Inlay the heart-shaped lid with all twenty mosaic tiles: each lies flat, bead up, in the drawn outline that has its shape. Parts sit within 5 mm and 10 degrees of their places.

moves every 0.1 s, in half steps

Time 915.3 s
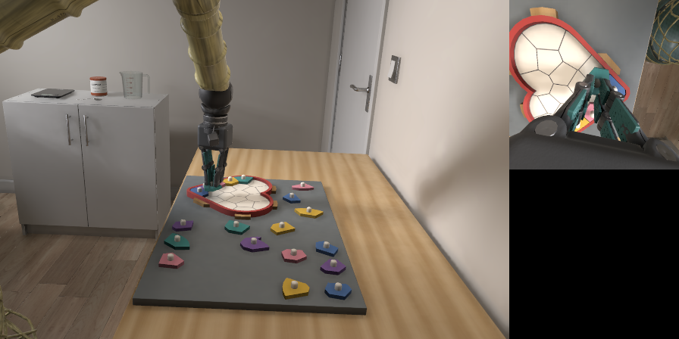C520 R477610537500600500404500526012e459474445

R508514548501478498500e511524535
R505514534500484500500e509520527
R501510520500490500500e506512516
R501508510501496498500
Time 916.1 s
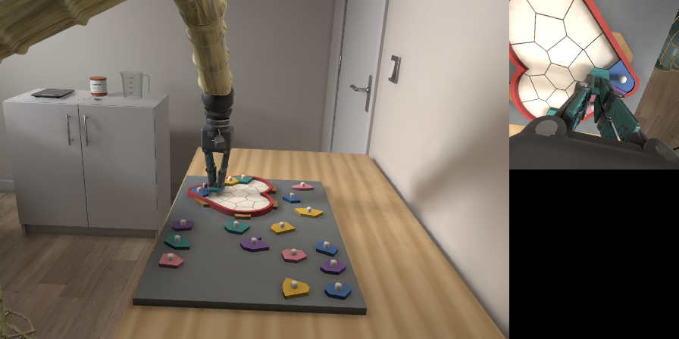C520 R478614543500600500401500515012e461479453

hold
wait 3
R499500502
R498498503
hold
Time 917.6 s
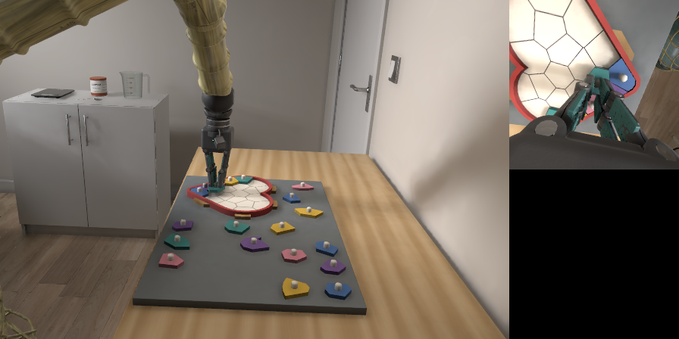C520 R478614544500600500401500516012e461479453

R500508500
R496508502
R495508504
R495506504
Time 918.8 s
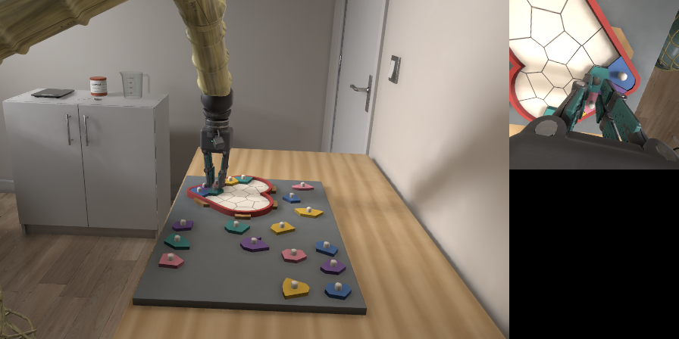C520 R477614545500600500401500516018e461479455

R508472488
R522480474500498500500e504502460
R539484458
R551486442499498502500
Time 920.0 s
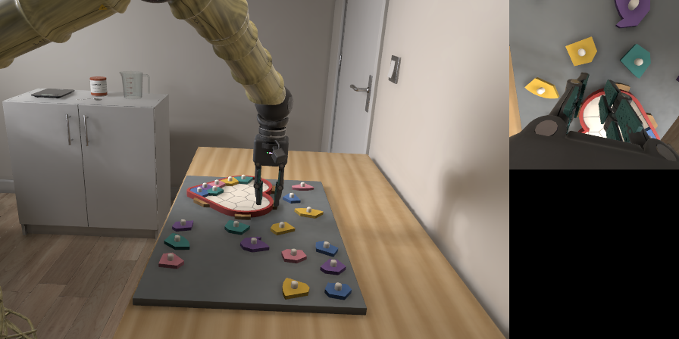C520 R513609503500600500401500510030e462486416

R542518453
R532522466500498500500
R523518475
R515514481
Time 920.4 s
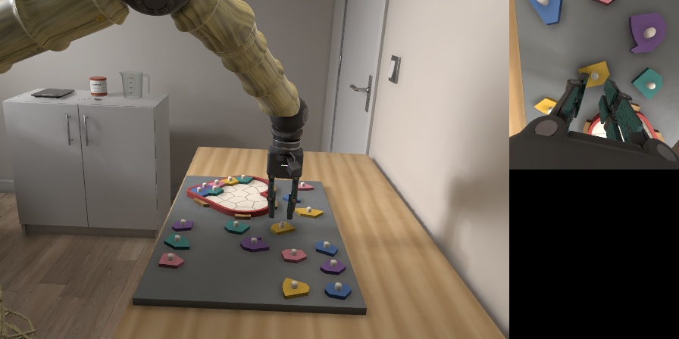C520 R520614495499600500400499509030e463490412

R506508490
R503504499
hold
hold
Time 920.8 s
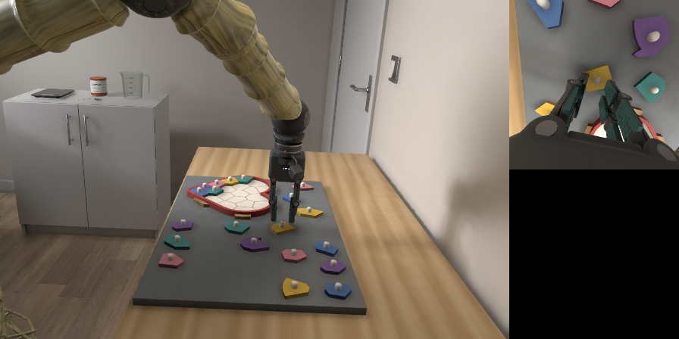C520 R521615495500600500400500509030e463491412

hold
R498508503
R498518503e507512504
R501518503e505512503
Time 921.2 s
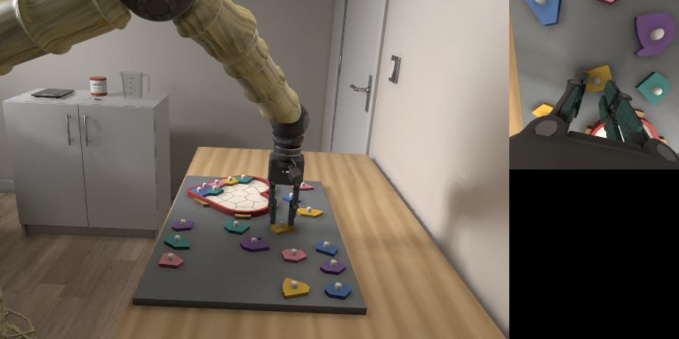C520 R521617495500600500400500509030e464492412

R500512500500500500492e503508502
R497506501
hold
R499500502
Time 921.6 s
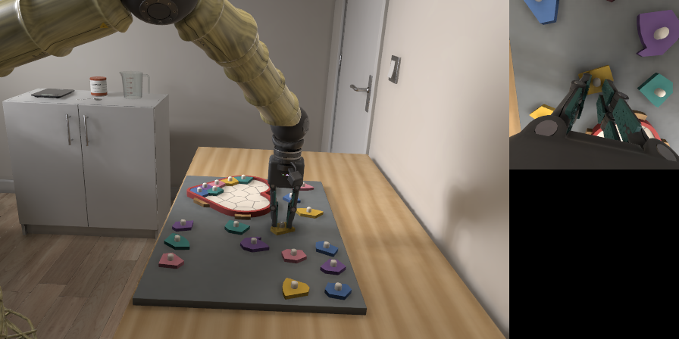C520 R520619495500600500400500509022e464493413

R500500500500500500478
hold
hold
hold
R499496502
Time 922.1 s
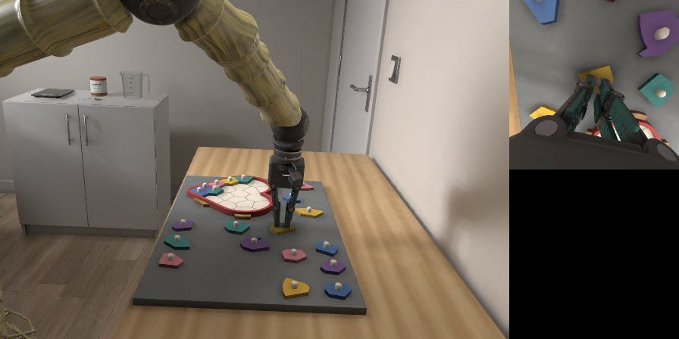C520 R521619495500600500400500509012e465493413

R499486502
R497474501
R490468505498508499500
R482466517498516499500
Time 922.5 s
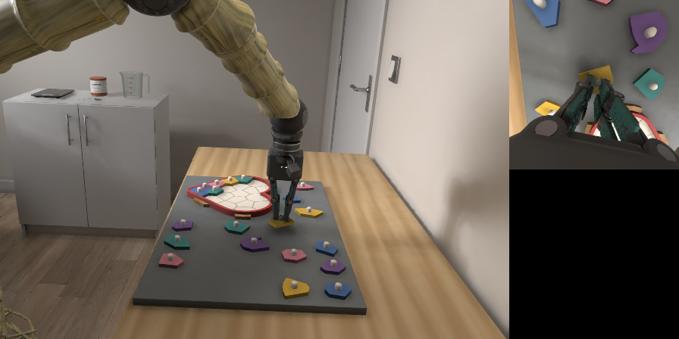C520 R519613496500600500401500513012e463490412

R466472531500530500500e492472516
R450478541500546500500e490464527
R435484553500560500500e489454547
R426484564499568502500e486448562
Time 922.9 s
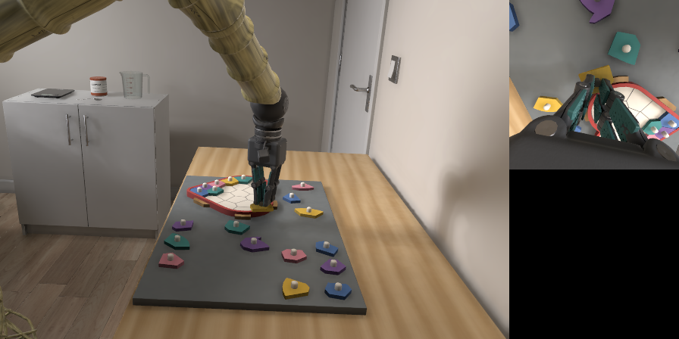C520 R508609506500600500413500549012e461482419

R421490568499572502500e483446575
R419496567500574500500e480446582
R425502561500568500500e480454582
R437502554502560501500
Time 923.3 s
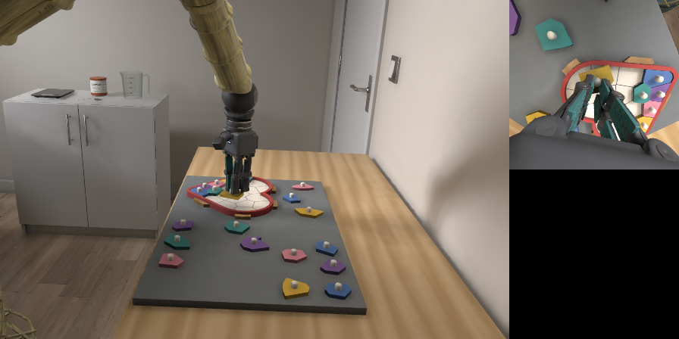C520 R491608520501600500450501587012e457470437

R448508545501552503500
R455514537499540502500
R467516529500528500500
R478514519500520500500
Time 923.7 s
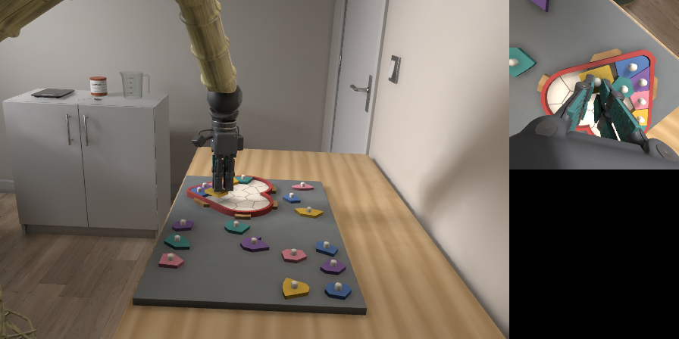C520 R482611528500600499477501597012e453465452

R486510510502512501500e500502514
R491508506502506501500e502504504
R496506502e503504502
Re502502501
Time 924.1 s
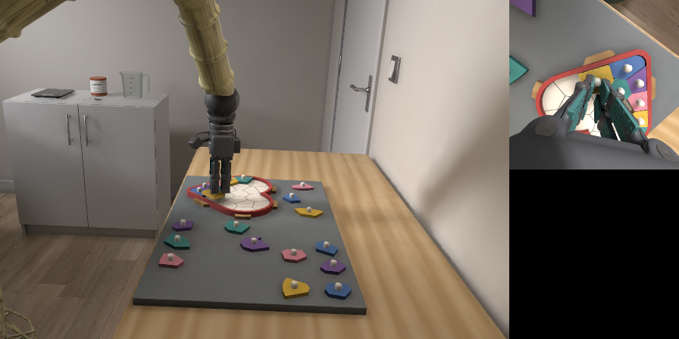C520 R481613529500600500481500598012e453465455

R500500500
hold
hold
R500500500500502500500
hold
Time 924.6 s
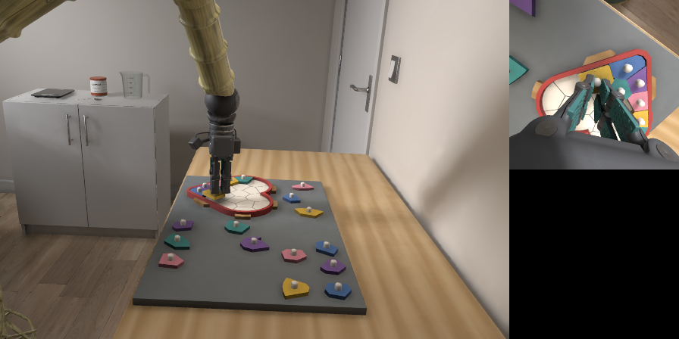C520 R481613529500600500481500598012e453465455

hold
R502500501
R503502502
R503504502
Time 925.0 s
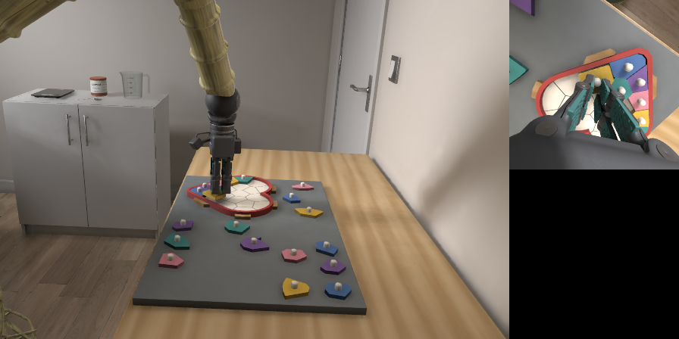C520 R481614529500600500482500598012e453466455

R500504500
R500506500
R499508502
R496510500
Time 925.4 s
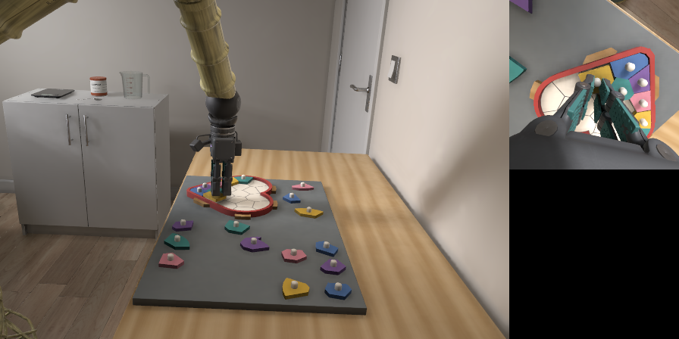C520 R482615529500600500482500598012e454466456

R493508500
R493504503
R496502502498500499510
R499502502500500500506
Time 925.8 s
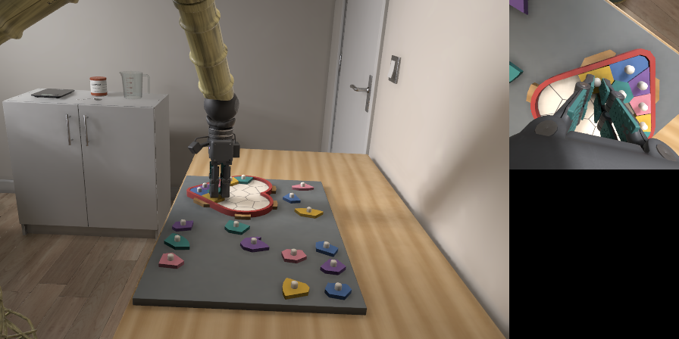C520 R481616530500600500482500598014e454466457

R500500500
hold
R498496499
R497484501e496494491
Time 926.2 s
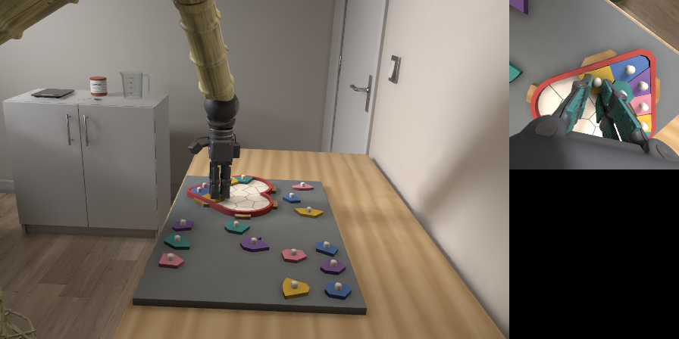C520 R481616530500600500482500598018e454466457

R500474500498500499512e494488484
R504472490e492486479
R508476479
R517480459
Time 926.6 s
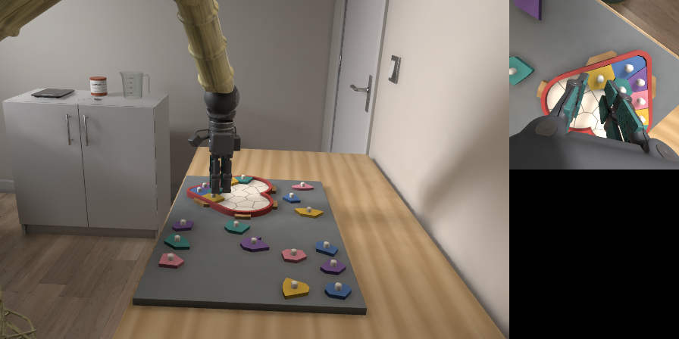C520 R481611527500600500482501598030e452464452

R526482441500498500500
R533488422e503500421
R537496409500496500500
R537500412
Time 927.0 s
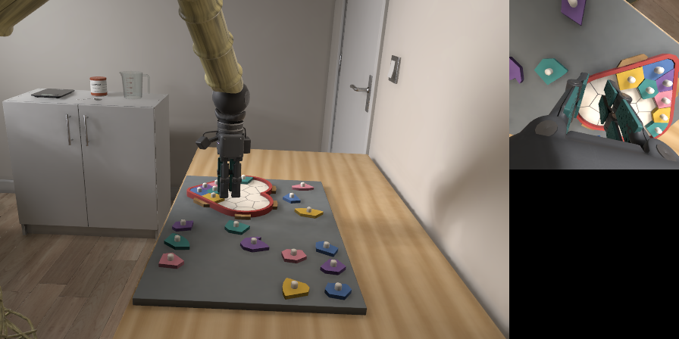C520 R488608511500600500480500598030e452463436

R533504422500498500500e501510432
R527514436e504516446
R520524446e507518464
R516524460498498499500
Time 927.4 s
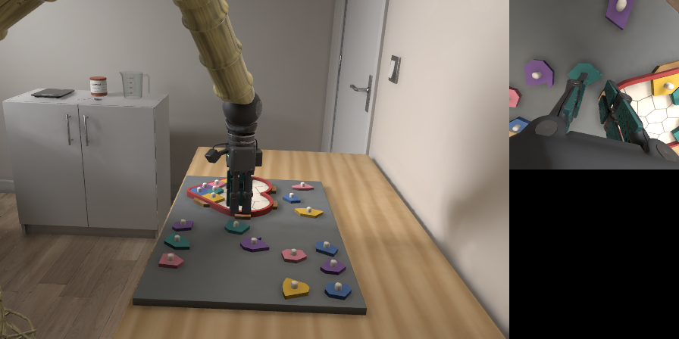C520 R494611495500600500479500598030e453467423

R512518474
R505510484
R503506492
hold
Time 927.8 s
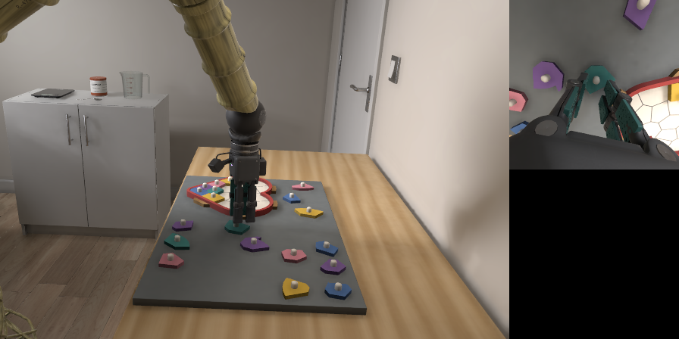C520 R496614491500600500478500598030e454468421

hold
hold
R499508502
R500518500
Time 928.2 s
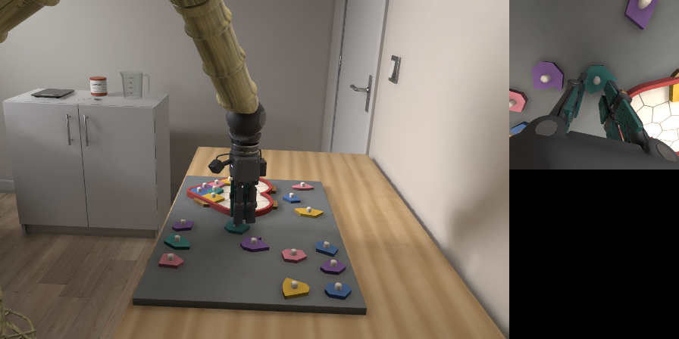C520 R496615491500600500478500598030e454469422

R502518501
R500514500500500500492
hold
hold
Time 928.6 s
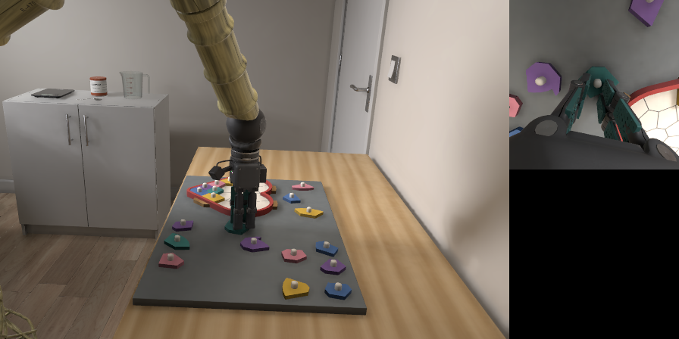C520 R497619491500600500478500598022e455470423

R499500502
R499500502500500500478
R500500500
hold
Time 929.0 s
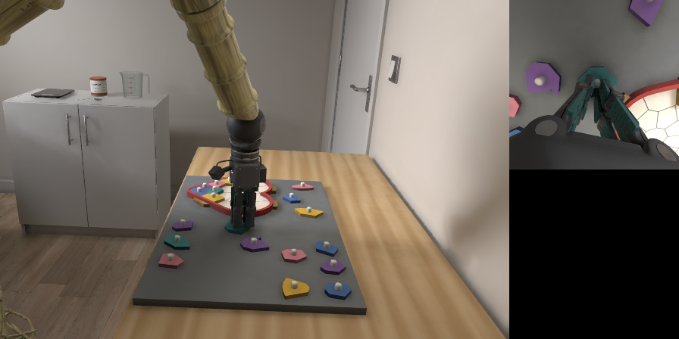C520 R497619491500600500478500598012e455470423

hold
R499496502
R500486500
R498474499500498500500e491494480
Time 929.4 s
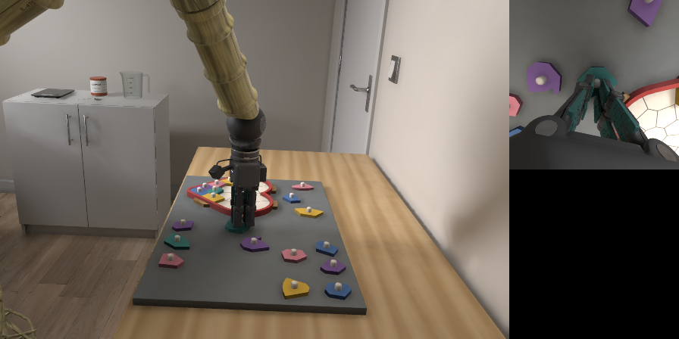C520 R497617491500600500478500598012e455469423

R496468502500490500500
R496470510500478500500
R494474517500460500500
R490480522500440500500e504514479
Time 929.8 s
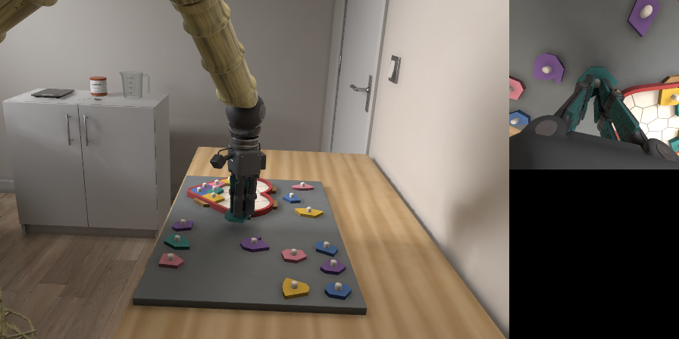C520 R496611493500600500461500592012e453468419

R486484526500422500500e509524475
R486488529500410500500e513528480
R486492534500404500500e514530485
R484494537500398500500e516532489
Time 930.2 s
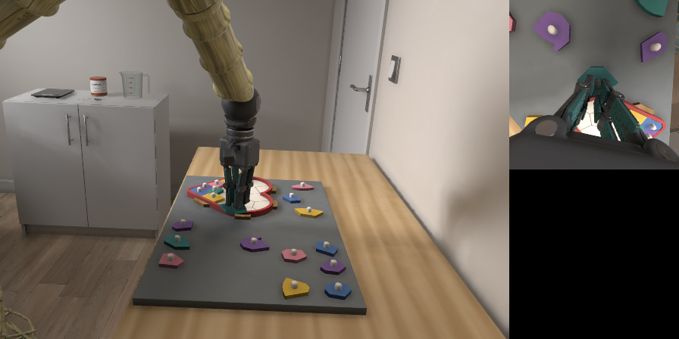C520 R493608499500600500412500548012e456474414

R484498537500396500500e518532495
R485500535500398500500e517530499
R485500535502398501500e516530501
R482500536502400501500e514528504
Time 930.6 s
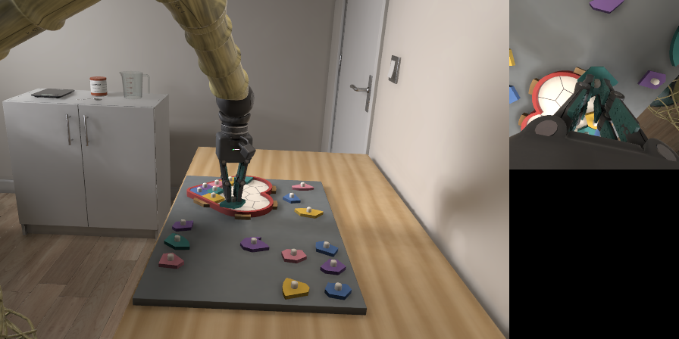C520 R489608507500600500405500470012e459481414

R482500536500400500500e513526509
R484502537500402500500e515526510
R486502534502410501500e512520510
R487504527502420501500e511520509
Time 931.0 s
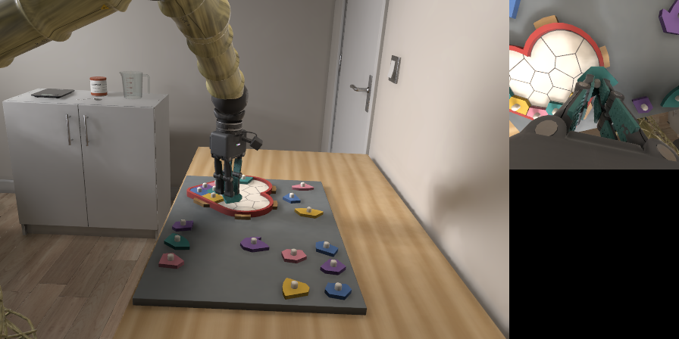C520 R486609515500600500449499414012e462486417

R488508523501434498500e511520509
R491512518501448498500
R494514513500460500500
R496514510500472500500
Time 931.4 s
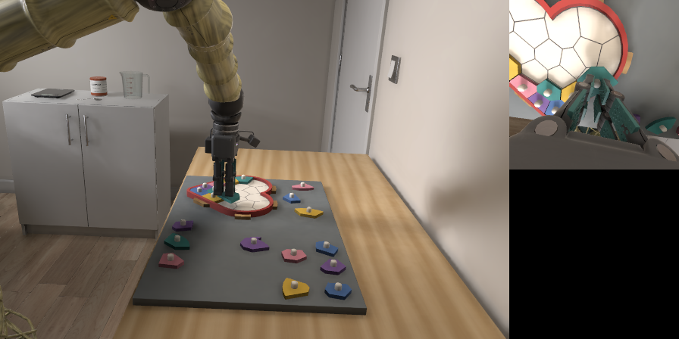C520 R484611519500600500490500401012e464489419

R496510507502484501500
R496506502502492501500
R499504502
R499504502
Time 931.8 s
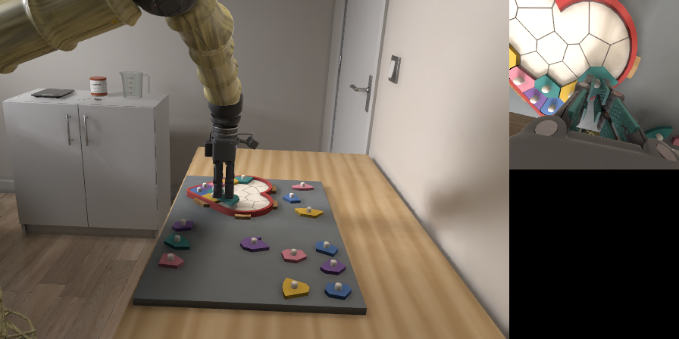C520 R484613520500600500498500400012e465491420

hold
hold
hold
R497502501
R497504501498500499500
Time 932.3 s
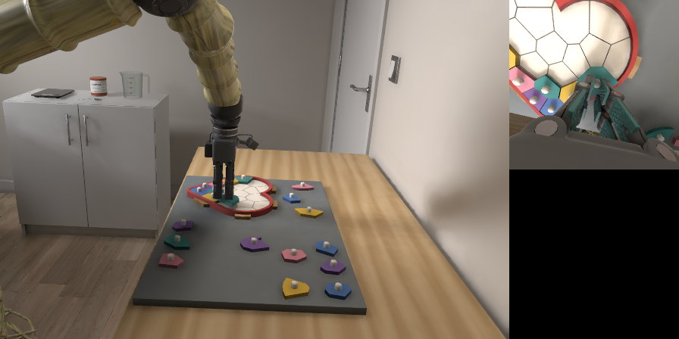C520 R484614520500600500498500400012e465491420

R497504501
R499504502
R499506502
R499508502
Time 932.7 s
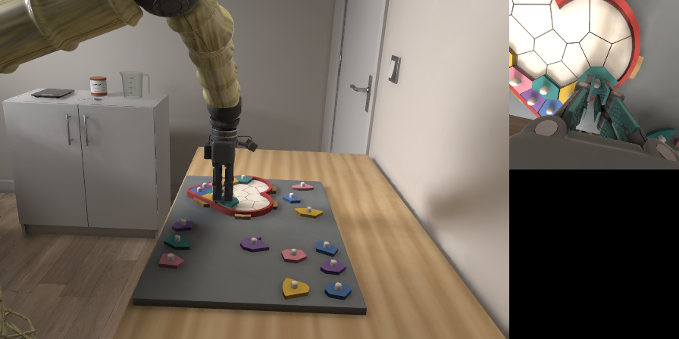C520 R483615520500600500498500400012e465491421

R496508500
R494508498
R494506501
R496502502500500500510
